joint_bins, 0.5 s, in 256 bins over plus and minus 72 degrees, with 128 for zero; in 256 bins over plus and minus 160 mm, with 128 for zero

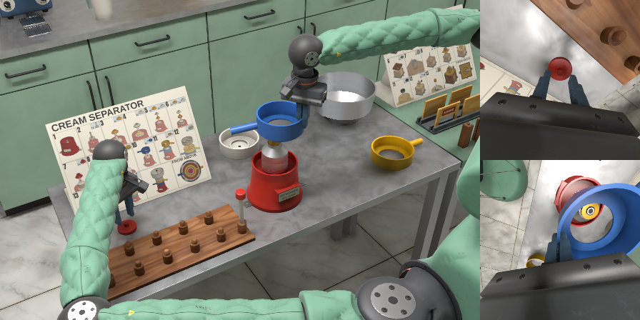R joints 120 26 -99 105 -63 87 -50, 670 36 260, 0 0 -100, 80 60 0, 3. L joints 92 66 -88 93 -89 93 -129, 796 536 50, 0 0 -100, -41 91 0, 35. Torso joints 461. Base. Camera -320 736 1046, 71 -36 -60, -48 -88 -3

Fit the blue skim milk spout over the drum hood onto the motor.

122 127 129 129 123 127 102 0 128 128 128 128 128 128 128 82 129 128 128 128
